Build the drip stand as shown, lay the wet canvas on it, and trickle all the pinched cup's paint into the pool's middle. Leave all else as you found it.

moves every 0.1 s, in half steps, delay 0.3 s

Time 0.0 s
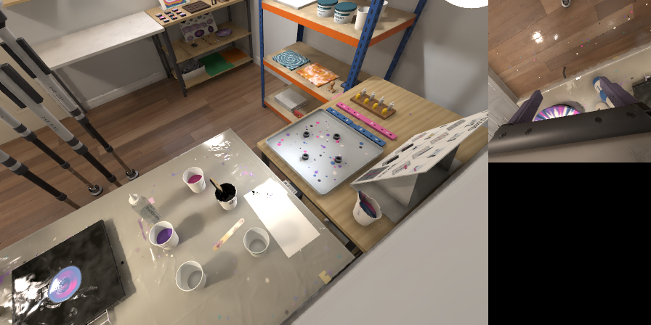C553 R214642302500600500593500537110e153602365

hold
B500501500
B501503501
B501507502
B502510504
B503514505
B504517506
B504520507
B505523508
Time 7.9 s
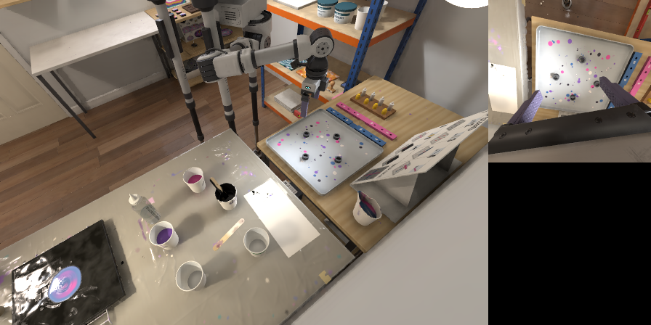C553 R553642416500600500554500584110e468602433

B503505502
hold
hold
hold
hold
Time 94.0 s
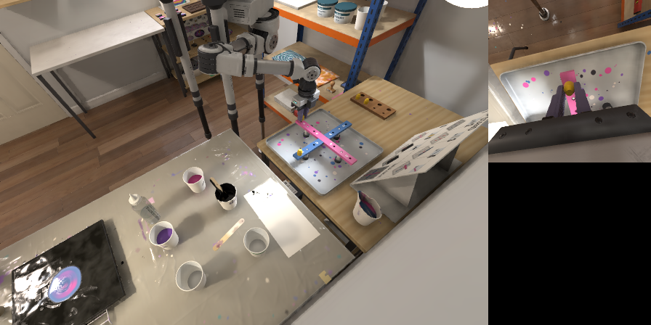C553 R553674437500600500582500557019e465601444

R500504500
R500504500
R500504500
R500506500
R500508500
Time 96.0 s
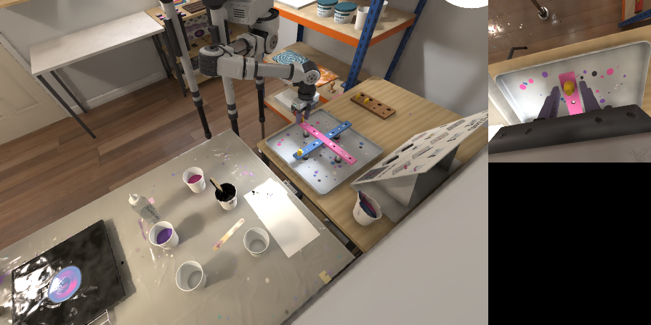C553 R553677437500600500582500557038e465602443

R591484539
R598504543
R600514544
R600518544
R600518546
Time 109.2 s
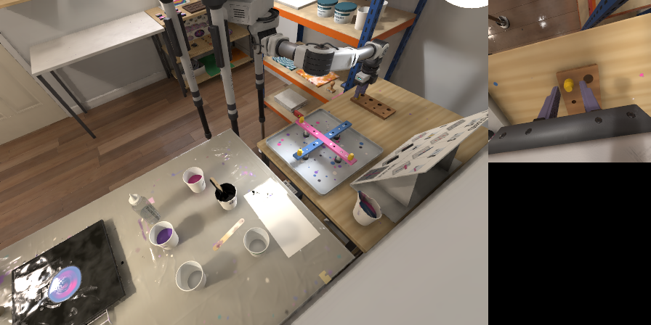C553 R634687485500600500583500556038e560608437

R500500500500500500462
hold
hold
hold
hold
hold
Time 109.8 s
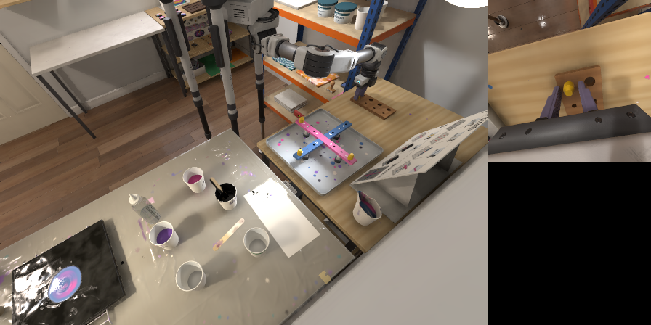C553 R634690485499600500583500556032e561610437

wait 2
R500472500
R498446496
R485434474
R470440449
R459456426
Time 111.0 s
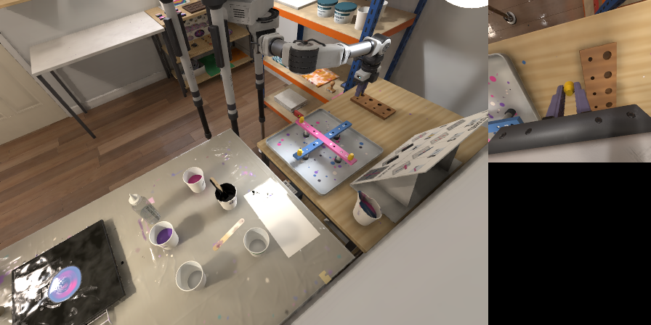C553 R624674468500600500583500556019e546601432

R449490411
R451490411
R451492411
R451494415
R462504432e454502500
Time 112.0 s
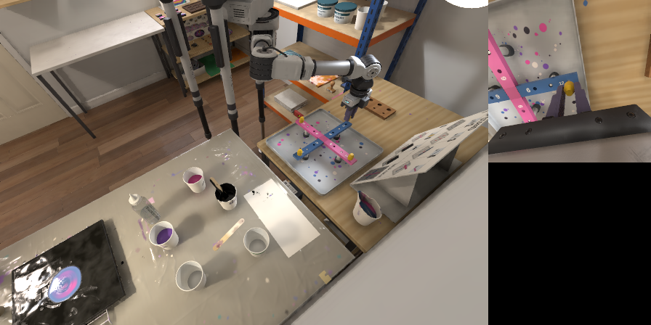C553 R600672427500600500583500556019e511601427

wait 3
R502502500
R502506502
R502510502
R502510502500500498500
R502510500
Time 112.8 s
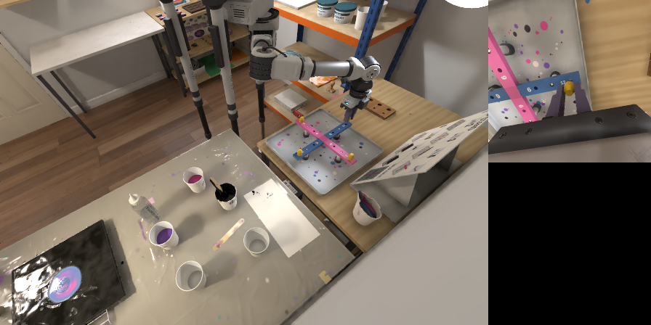C553 R600672427500600500583500556019e511601427

R500508500
R500506500
R500506500
hold
R500504500
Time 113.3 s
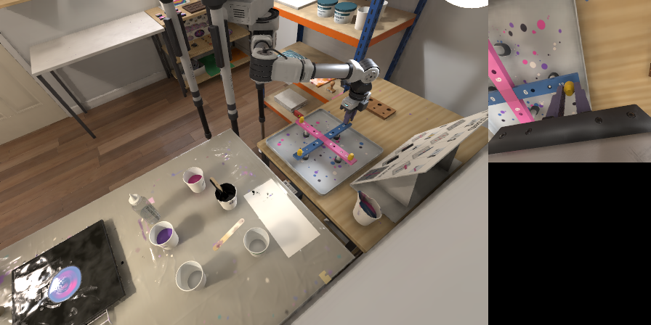C553 R600675427500600500583500556019e511602427

R500504500
R500506500
R500506500
R500508500
R500508500
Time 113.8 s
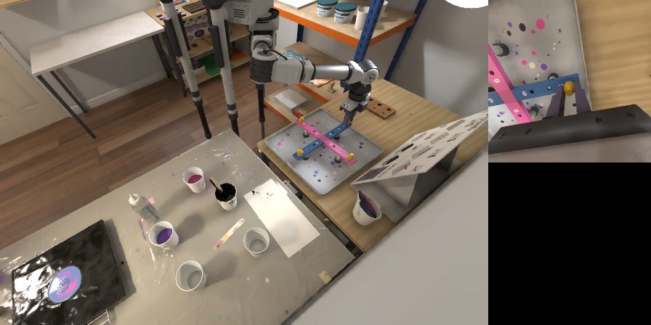C553 R600676427500600500583500556019e511603427

hold
hold
hold
R500500500500500500519
hold
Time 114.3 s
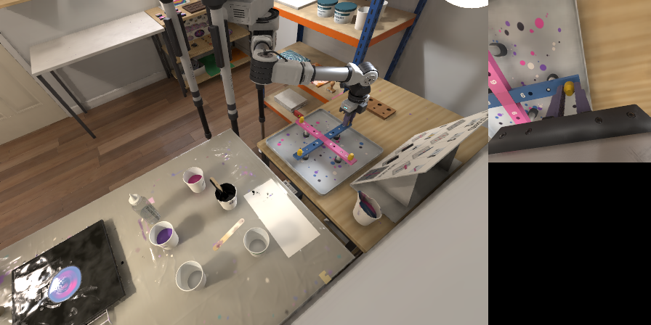C553 R600678427500600500583500556019e511604426

hold
hold
hold
hold
R500488500
R500464500
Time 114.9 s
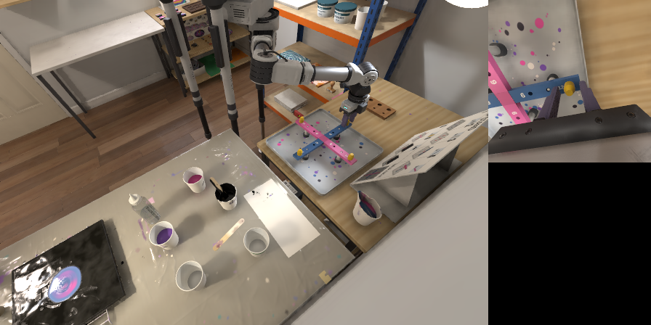C553 R600678427500600500583500556038e511604426

R500440500500500500530
R500424500
R500424500
R500436500
R500458500
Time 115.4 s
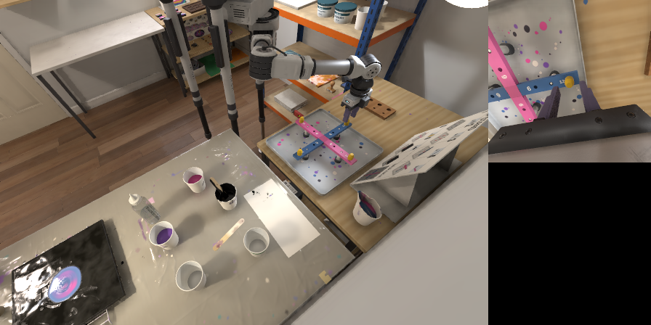C553 R600669427500600500583500556038e511600427

R500482500
hold
hold
hold
hold
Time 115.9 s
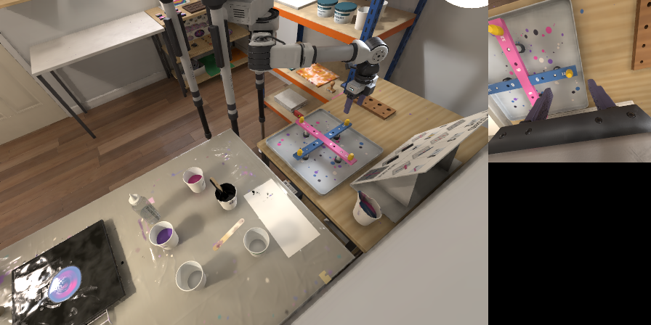C553 R600657427500600500583500556068e510594429

hold
R502498498502504500500
R501498494502512500500
R501496488504522498500
R502494484505532495500
R503492477507542493500
R503492473509550493500
R502490468511558493500
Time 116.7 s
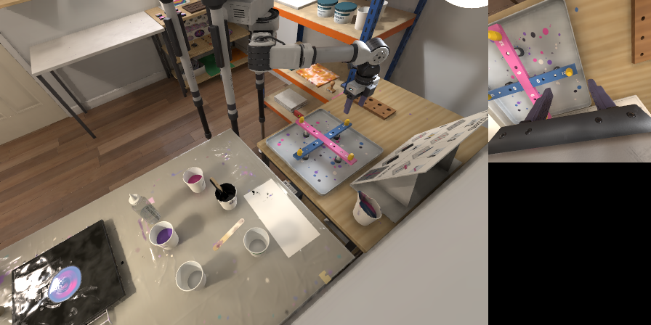C553 R601657425502600502589498546068e510594429

R501488462513566494500
R501486458515572494500e486512498
R500484452519578492500
R498482448521584491500
R495480442525588493500
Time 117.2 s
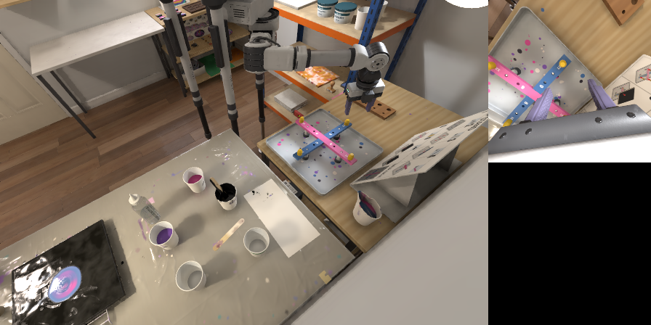C553 R601654418510599508599490502068e507595429

R493478438527590493500e478510501
R490478435531594492500e474514501
R488476431533594492500e476512501
R483474427536594494500e476510503
R479474428539594493500e478508503
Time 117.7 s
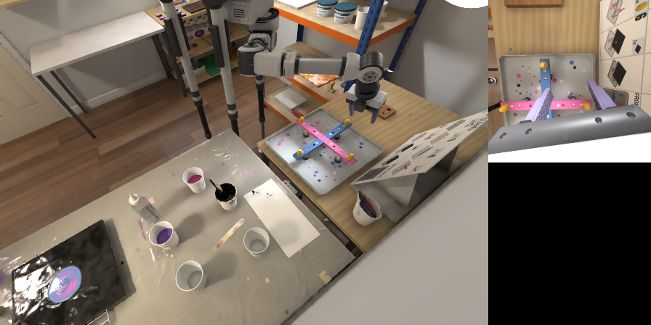C553 R600649402528595515564493424068e501597429

R475474426541592491500e476510503
R471474427541590491500e474512503
R467474427543586491500
R465474430543580491500
R464476434543574489500
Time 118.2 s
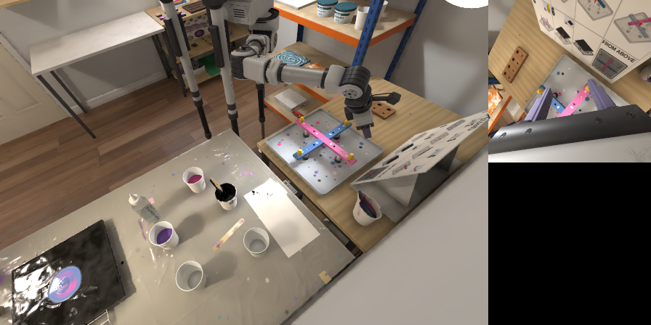C553 R595643385546587514492520402068e495600430

R462478438541570489500e478510505
R463480442539564489500e480512504
R464482448535556490500e482508504
R466484454533548488500
R471484461529542488500
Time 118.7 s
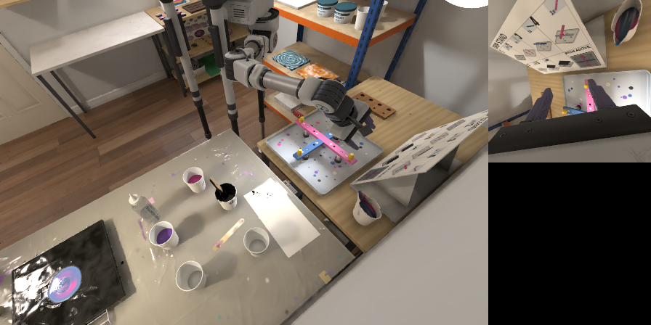C553 R584635366564577505435558451068e489602431

R474488467523534491500
R479490474517526494500
R484494482514518496500
R493496491508510497500
R498498496
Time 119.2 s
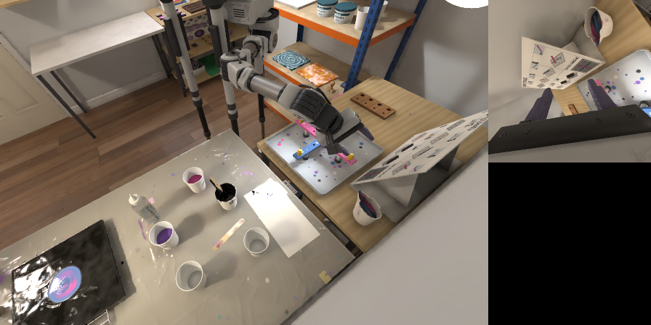C553 R576632356572570498430571493068e486603432

hold
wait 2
B499498497
B497493488
B493486475
B489478461
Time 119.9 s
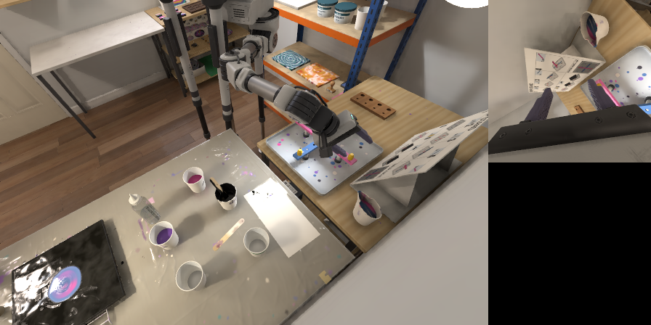C553 R574631353573568496432573504068e485603432

B486471449
B483466440
B481463434
B480462432
B481463434
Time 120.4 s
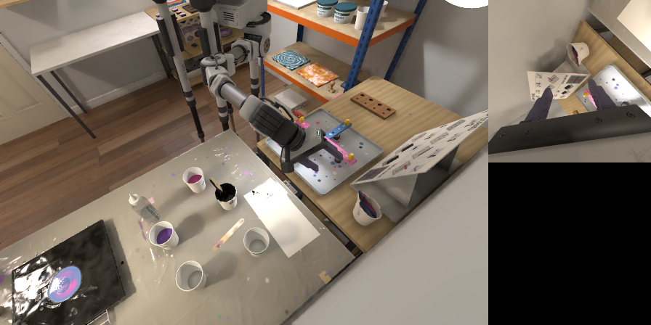C553 R545631338572568488433573511068e465603425

B482466439
B484471447
B488477457
B492484470
B496491484
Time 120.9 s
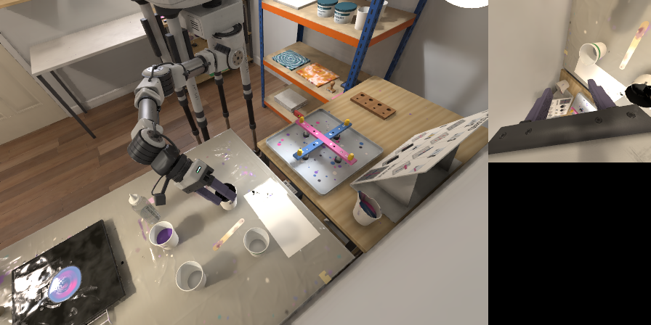C553 R473631314567568471437573527068e417603419

B499495492
B501493488
B501485477
B500477464
B499470454
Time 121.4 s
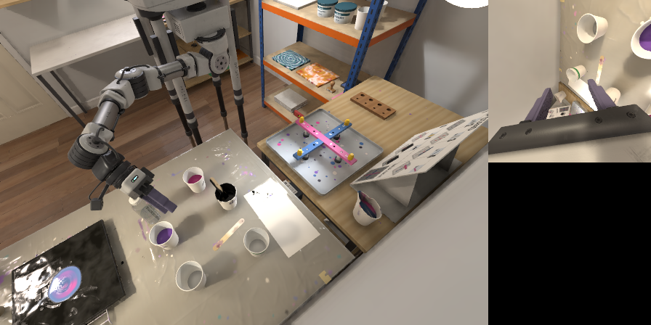C553 R442631310564568465440573532068e397603420

B499465446
B499462441
B499460439
B499460439
B499462441
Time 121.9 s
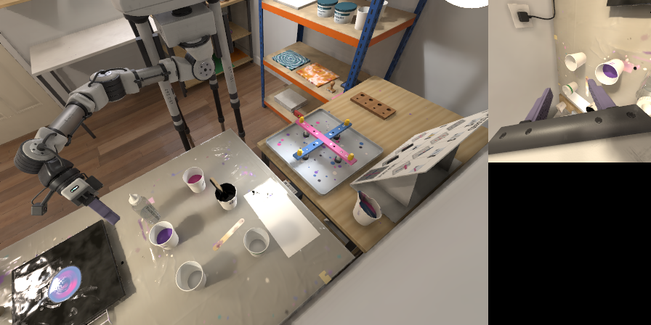C553 R408631304560568458444573539068e371603418

B499466445
B500470453
B500476462
B500483474
R502500500 B500491486
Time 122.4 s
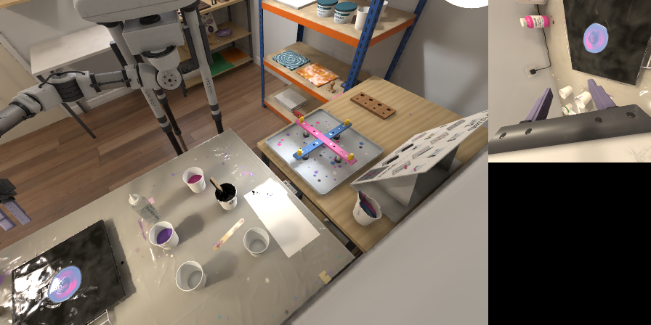C553 R340631304549568446454573551068e330603424

hold
hold
hold
hold
hold
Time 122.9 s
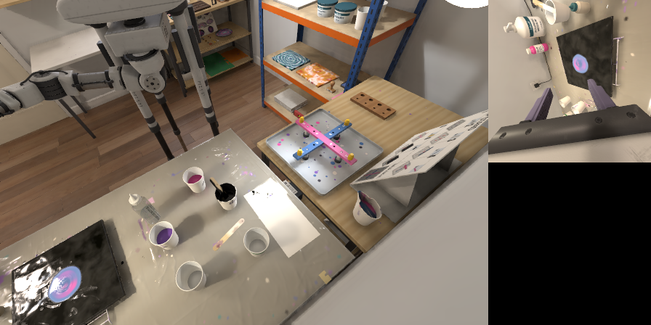C553 R309631310543568441460573555068e314603428

hold
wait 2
R513518510493500495500
R529538521487500492500
R538558532482502486500
R549566536478502483500
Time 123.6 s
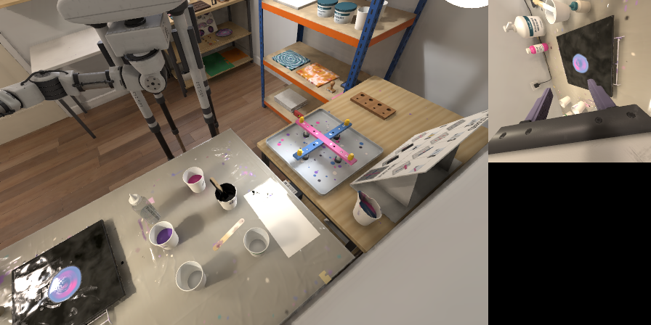C553 R310631310543568440460574555068e315603428

R553574540476500481500
R553574542476500483500
R554574544476502483500
R554574544476502481500
R551576542476500481500
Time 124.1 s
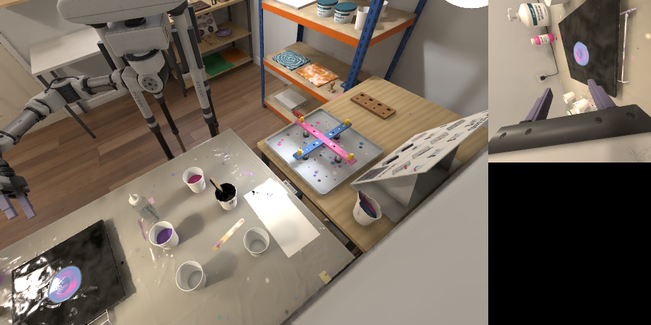C553 R322648318551549429471587540068e309621446

R549576540476500481500
R543576535478500485500
R534574528484500488500
R520572516
R509562507498500498500
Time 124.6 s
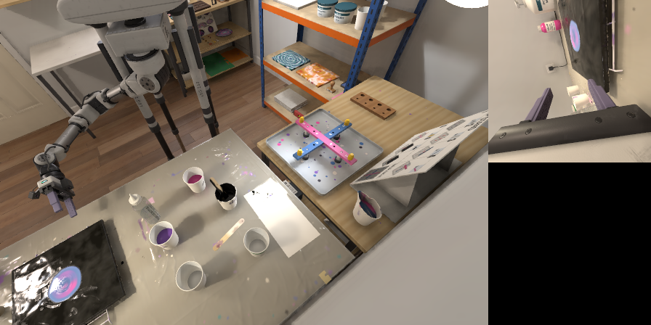C553 R335666328555525421485597521068e315652464

R500538502
hold
hold
hold
hold
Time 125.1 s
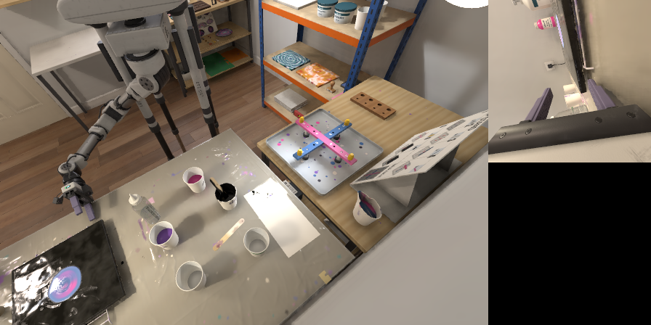C553 R340682332556516419491599513068e324669468

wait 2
R509506491
R516512482
R519512476
R517506476
R519502478
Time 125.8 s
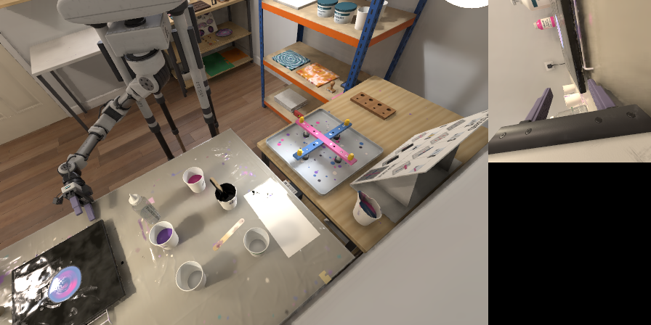C553 R340682332556516419490599513068e324669468

R515502478
R514502480
R512500482
R514500482502498500500
R512500482
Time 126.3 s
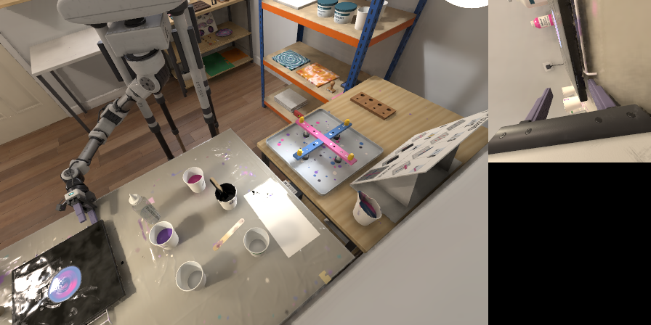C553 R345684325556516419490599513068e324670462

R507500489500500500500
hold
hold
hold
hold
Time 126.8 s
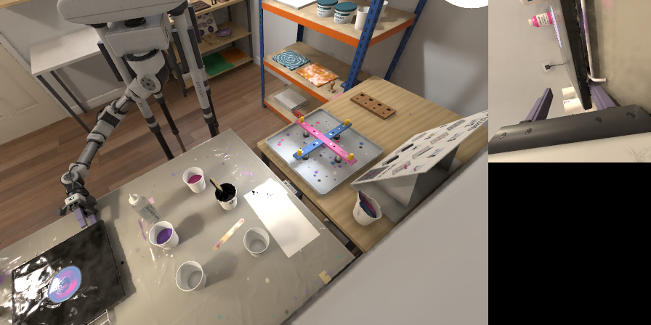C553 R348684321557517420490599514068e323669458

R500500502500500500460
R500500500500500500460
R500500500500500500460
hold
R500500500500500500460
R500498500500500500460
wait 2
